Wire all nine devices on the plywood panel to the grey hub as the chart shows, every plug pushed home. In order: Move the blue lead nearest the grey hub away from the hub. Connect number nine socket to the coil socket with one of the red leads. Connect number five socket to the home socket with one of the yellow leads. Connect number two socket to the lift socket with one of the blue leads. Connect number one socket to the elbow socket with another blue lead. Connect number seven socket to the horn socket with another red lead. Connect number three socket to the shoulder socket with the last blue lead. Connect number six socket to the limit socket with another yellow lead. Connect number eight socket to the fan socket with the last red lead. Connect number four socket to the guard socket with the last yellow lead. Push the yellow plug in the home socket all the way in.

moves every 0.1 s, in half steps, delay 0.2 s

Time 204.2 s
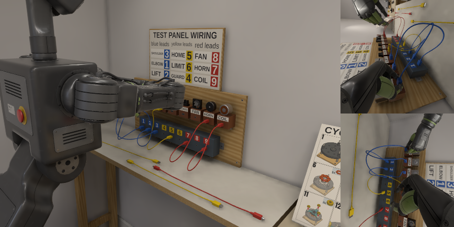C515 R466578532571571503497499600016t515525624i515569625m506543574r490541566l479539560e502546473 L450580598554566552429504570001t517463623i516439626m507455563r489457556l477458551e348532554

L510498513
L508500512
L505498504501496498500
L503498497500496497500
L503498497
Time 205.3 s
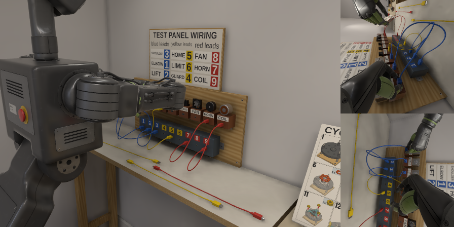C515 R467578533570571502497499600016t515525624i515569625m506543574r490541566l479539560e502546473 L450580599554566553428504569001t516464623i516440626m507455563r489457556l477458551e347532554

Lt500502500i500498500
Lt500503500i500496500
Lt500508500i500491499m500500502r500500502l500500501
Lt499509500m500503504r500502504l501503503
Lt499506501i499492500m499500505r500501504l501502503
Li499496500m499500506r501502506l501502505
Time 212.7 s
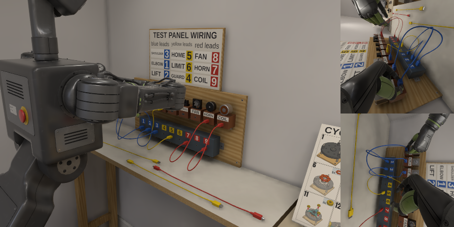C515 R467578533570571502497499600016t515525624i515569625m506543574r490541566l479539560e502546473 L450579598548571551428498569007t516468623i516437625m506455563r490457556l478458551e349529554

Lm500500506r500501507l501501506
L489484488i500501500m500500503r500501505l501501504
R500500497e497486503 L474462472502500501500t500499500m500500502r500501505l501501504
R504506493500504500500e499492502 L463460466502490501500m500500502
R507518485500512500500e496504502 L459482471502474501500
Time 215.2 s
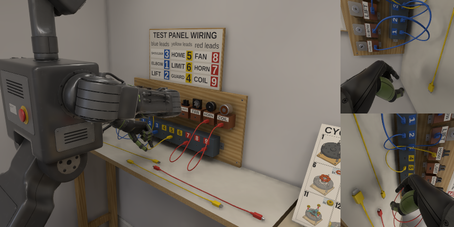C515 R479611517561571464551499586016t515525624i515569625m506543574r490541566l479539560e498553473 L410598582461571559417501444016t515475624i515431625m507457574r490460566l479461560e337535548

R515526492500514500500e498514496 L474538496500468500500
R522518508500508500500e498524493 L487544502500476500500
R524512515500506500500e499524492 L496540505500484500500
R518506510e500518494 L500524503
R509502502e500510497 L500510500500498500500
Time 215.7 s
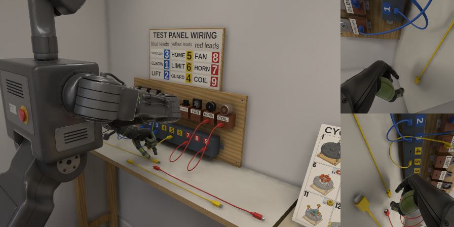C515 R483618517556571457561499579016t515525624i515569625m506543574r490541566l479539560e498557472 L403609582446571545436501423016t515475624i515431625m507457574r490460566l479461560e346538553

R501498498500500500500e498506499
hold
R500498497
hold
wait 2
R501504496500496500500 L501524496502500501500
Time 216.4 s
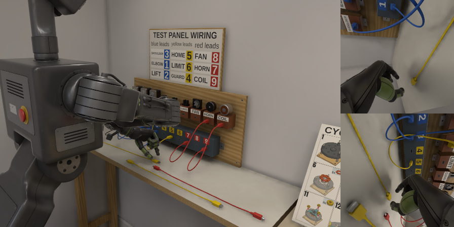C515 R485619518555571456562500579016t515525624i515569625m506543574r490541566l479539560e498560471 L403612582445571544438501421016t515475624i515431625m507457574r490460566l479461560e349539554

R502512494503490500500e505516491 L501550493
R502516494503492500500e505522488 L501550493
R501516496500496500500e499520492 L500536494
R500516497500498500500e495520493 L498526496
R500516497e495520493 L500518497
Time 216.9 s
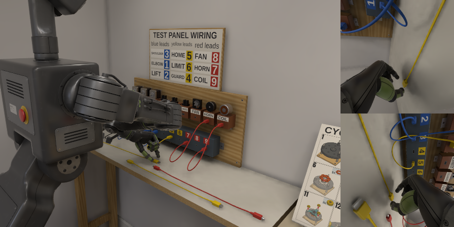C515 R486622517558571460558499581016t515525624i515569625m506543574r490541566l479539560e499563469 L403621582445571544438501421016t515475624i515431625m507457574r490460566l479461560e353542556

Re497512495 L501508496e500512500
hold
Rt501500500
hold
Rt501505500i500496500 Lt502496500i500505500
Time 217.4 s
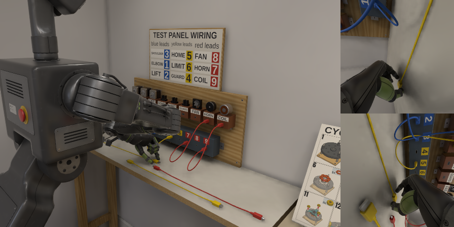C515 R485624517558571460557499582016t514525624i515569625m506543574r490541566l479539560e498567468 L403624582445570545438501421016t513474624i515431625m507457574r490460566l479461560e354545556

R500498497 L498498499
R501496496i500495500e501508496 L497496497t502495500i501506500
Rt501504500i500495500e501508496 Lt501496500i501506500
R500496497t500504500i500495500 Lt501496500i501506500
Ri500495500 Lt501497500i501507499
Rt500504500i501495500 Lt501496500i501507499
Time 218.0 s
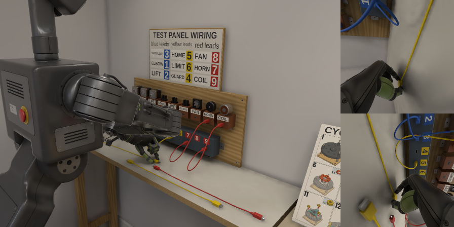C515 R486624517558571460558499582007t515531624i515563625m506543574r490541566l479539560e499568467 L402624582445571545438501422008t514470624i515437626m507456574r490460566l479461560e354545556

Rt501502499i501497499 Lt501500500i500503499
Rt501509497i501491497m500500498r500500498l500501498 Lt501493498i501508497m500500499r500500499l500500499
R500496497t501515495i502485494m500500497r500500497l500500497 L500494497t501487496i502514495m500500497r500500497l500500497
R498482496t502517494i503484494m500500497r500500497l501500497 L498476496t502488496i502511496l501500497
R495466493500498500500m500500497r500500497l501500497e505480507 L496454492t501493498i501506498m500500497r500500497
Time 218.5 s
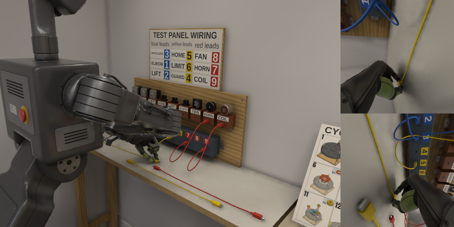C515 R486624517558571460558499582003t515533624i516560625m506543573r490541565l479539559e499568467 L402624581445571544438501422004t515468624i516441625m507456574r490460565l479461559e354545556

R486466483500496500500m500500497r500500497e507452516 L489440483500502500500m500500497r500500497l501499497
R481472473500492500500t502516495m500500497r500500497l500500498e506442521 L485432474502508501500i501507498m500500497
R491478479500482500500m500500497r500500497l500500498e517462504 L499432483502518501500m500500497r500500497l500500498
R505480491500470500500e530482486 L520432498500526500500t501491498i501509498m500500497r500500497l500500498
R515482497502466501500m500500497r500501497l500501498e541482477 L535434506499530502500t501493498i501507498m500500497
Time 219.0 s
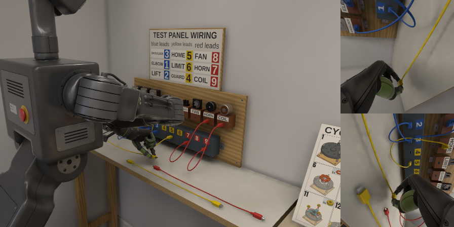C515 R482617514560571464553499585002t515534624i517559625m506544568r490540560l479539555e501559470 L400611578447570547434501425004t515468624i516441625m507456569r490460561l479460554e346540553

R518486500502464501500 L540436505500532503500t501492498i501508498m500500497r500499498l500499498
R516488500500464500500m500500497l500501498 L546438502500532500500t501490497i502510496m500500497
R510488501500464500500e535482474 L549438497500532500500t501489497i502511496l500499499
R508490499502464501500t503516495m500501498r500501499l500501499 L555438494500532500500t501487496i502513496m500499498r499499499l500499499
R511492499502466501500 L563440490501530498500t502485495i502514495
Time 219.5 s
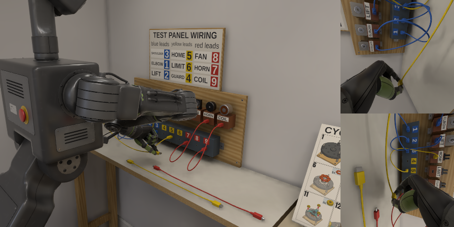C515 R486613515569571486522499598002t515534624i517559625m506544564r490541557l478540552e511552464 L412593580463571560415500447004t515468624i516442625m507456564r490459557l479460552e338536549

R512492502502466501500 L568444484501530498500t502487496i502512496r500499499l500499499
R512494505502464501500r499501499l500501500 L569448480500530500500t501492498i501507498r500499499
R514492509502464501500 L569454474500530500500t501494498i501506498r500498499
R515492513502464501500 L570462467500532500500l500500501e531478516
R517492520502464501500 L570470460498532499500e537474515
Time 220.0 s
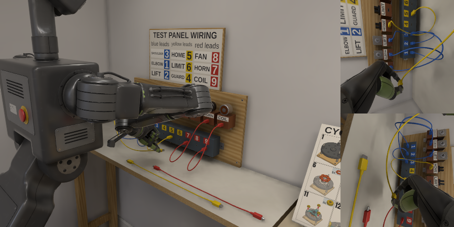C515 R489611517569572510487498599003t516534624i517559625m506545563r490542556l478542551e521546456 L431578577482570569403500474004t515467624i516441626m507455563r490458556l478458551e342531551

R522492524500464503500 L569476456498532499500t501492498i501508497r500500501
R528492529502464501500e525466464 L568482453500534500500t501493498i501507498
R530492533502464501500 L567486455500534500500m500500501
R534494537502464501500 L566494456500534500500t501492498i501507498
R540494539502464501500 L563498456498532499500e542486512
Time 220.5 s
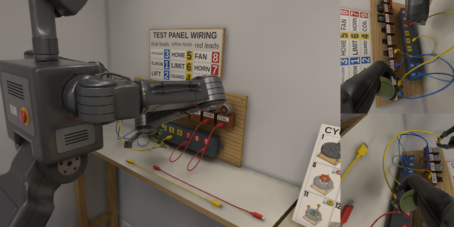C515 R495610526561572534454497589003t516534624i517559625m506545563r489543556l478542551e528538446 L451572566504571571400500506005t515468624i516441625m507455563r490457557l478458552e353526555

R541496538500466503500 L558502460498530499500t501493499
R537494534502470501500 L551500467501528498500t501492498i502509497m500500499r500500499
R524498521502480501500 L534502479500520500500i501508498
R512496510502490501500 L517498486500510500500t501493498i501507498
L505498491
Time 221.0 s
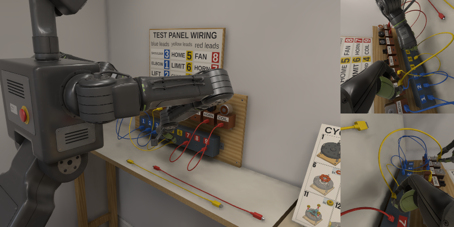C515 R505609537548572551430497571003t516534624i517559625m506545563r489543556l478542551e531533440 L468572557524571567406500533005t515468624i516441625m507455563r490457556l478458552e364523558

L500498494498502499500m499500501
hold
hold
Rt503516494
hold
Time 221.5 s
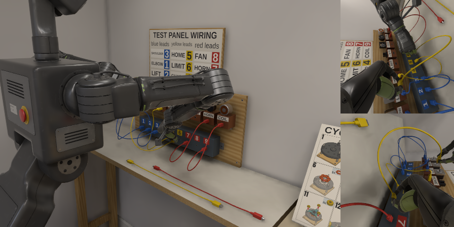C515 R506608538546572552428496569003t516534624i517559625m506545563r489543556l478542551e532533440 L469572555526571565407501536005t515468624i516441626m506455564r490457556l478458552e365523559

hold
hold
hold
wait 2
R506498502501496498500
R512498505502496494500
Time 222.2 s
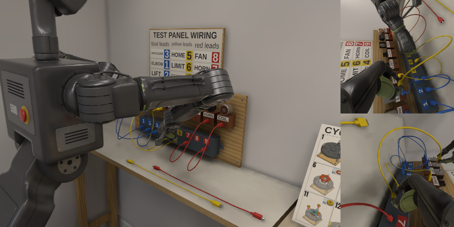C515 R506609538546572552428496569003t516534624i517559625m506545563r489543556l478542551e532533440 L469572555526571565407501536005t515468624i516441626m506455564r490457556l478458552e365523559

R510500506
R505502510
R504500508
R503500505
R505498504
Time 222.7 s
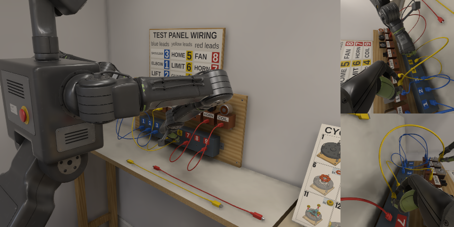C515 R508609540547570554426497568003t516534624i517559625m506545563r489543556l478542551e531533441 L469572555526571565407501536005t515468624i516441626m506455564r490457556l478458552e365523559

R506498505
L501498498
hold
R506498500
hold
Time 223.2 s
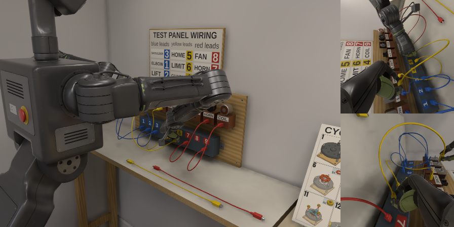C515 R508609541546570554426497568003t518534624i517559625m506545563r489543556l478542551e531533442 L469572555526571565407501536005t515468624i516441626m506455564r490457556l478458552e365523559

hold
R510498501497492500500t501520493i502480492
R516498503494486500500t503532485i505468483m500500501r500500501
R517498504496492499500t504538480i508463478
R519498506498498499500i508462477
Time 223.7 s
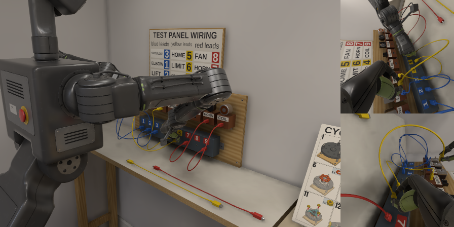C515 R509609541544572554423498564002t518534624i516559625m506545563r489543556l478542551e531532442 L469572555526571565407501536005t515468624i516441626m506455564r490457556l478458552e365523559

R520500507498500499500m500500499r500501499
R525498508498500496500t502537480i509461477
R526498506
R526500506t500534482i509459476
R523504509
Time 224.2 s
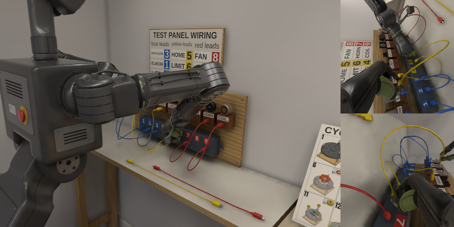C515 R510609542542573554421500561000t520538622i515561625m507545563r490543556l478542551e529529444 L469572555526571565407501536005t515468624i516441626m506455564r490457556l478458552e365523559

R521504512t498530484i510456474
R521500512
R522496511t500532482i509458476
hold
R520500507
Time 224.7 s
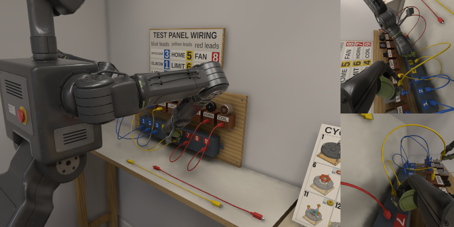C515 R510609542541573554420500561000t521540622i515563626m507545562r490543556l478542551e529529444 L469572555526571565407501536005t515468624i516441626m506455564r490457556l478458552e365523559

R512500502
R503498500503504500500
R503498500504504501500
hold
hold
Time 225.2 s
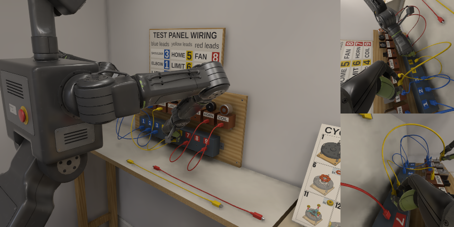C515 R510609542542573554421500562000t522541622i515563626m507545562r490543556l478542551e529529444 L469572555526571565407501536005t515468624i516441626m506455564r490457556l478458552e365523559

hold
hold
hold
R500498497
R496498492
R496498492
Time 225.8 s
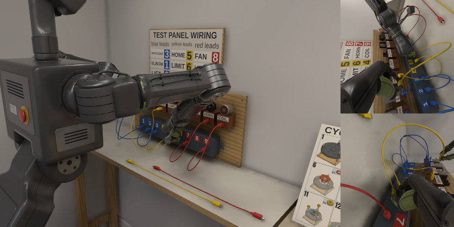C515 R510609542542573554422499562000t522541622i515564626m507545562r490543556l478542551e530530443 L469572555526571565407501536005t515468624i516441626m506455564r490457556l478458552e365523559

R495498493
hold
R497498495
hold
hold
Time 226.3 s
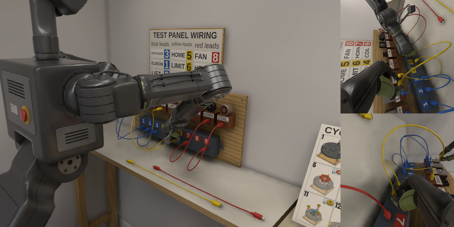C515 R510609541543572554422499562000t521540622i515563626m507545562r490543556l478542551e530530442 L469572555526571565407501536005t515468624i516441626m506455564r490457556l478458552e365523559

hold
Rt500517492i504476491
Rt500499500i500499500
Rt500498500i500502500
Rt500497500i500504500
Rt499491500i500506499m500500502r500499502l500499501
Rt496488501i500505499m500499507r500498505l501498505
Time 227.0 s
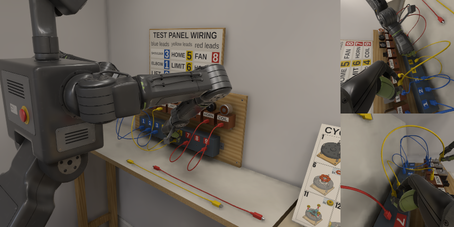C515 R510609541543572554422499562003t521537622i515566626m507545562r490543556l478542551e530530442 L469572555526571565407501536005t515468624i516441626m506455564r490457556l478458552e365523559

Rt496491502i500501500m500499509r500499504l500499503
Rm500499507r500497504l501499505
R496490492t498499501i500498500m500500505r500498504l501499504
R490480484
R484472479t499500500r500500502
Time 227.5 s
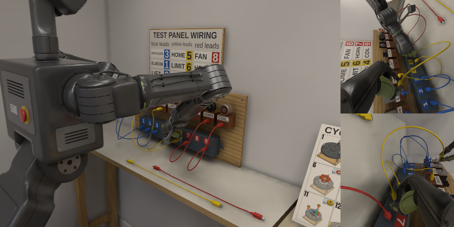C515 R509609541543572554422499562015t516526624i515570626m507543572r490540562l478540556e530530442 L469572555526571565407501536005t515468624i516441626m506455564r490457556l478458552e365523559

R481468476r500500502l500500501
R487476481l500500501
R495488490r500501502
R498496496
hold
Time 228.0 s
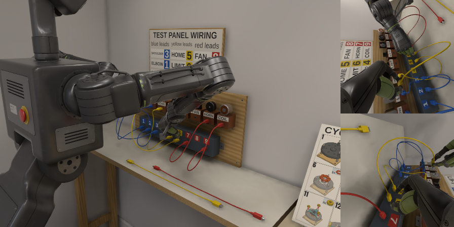C515 R506603536543572555422499562015t515526624i515569625m507543574r490540565l478539559e531525439 L469572555526571565407501536005t515468624i516441626m506455564r490457556l478458552e365523559

hold
hold
hold
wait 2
R504512508504512495500
R506528518506522492500e493538523
